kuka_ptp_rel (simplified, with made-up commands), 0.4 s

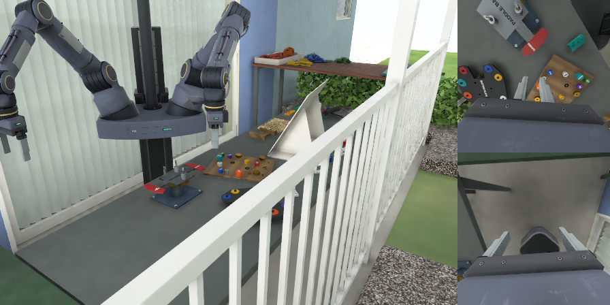R joints 20 32 -6 85 -18 56 29, 480 -422 159, 0 0 -100, -69 -73 0, 103. L joints 12 38 19 94 -38 57 -68, 500 210 153, 0 0 -100, -100 9 0, 23. Torso joints 536. Base. Camera 1619 34 597, -90 18 -39, 20 98 0

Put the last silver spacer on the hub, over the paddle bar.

R: PTP_REL {A1 0.00, A2 0.06, A3 0.00, A4 -0.06, A5 0.00, A6 0.03, A7 0.00}
L: PTP_REL {A1 7.03, A2 1.13, A3 -0.98, A4 6.88, A5 -5.37, A6 -8.80, A7 -12.17}
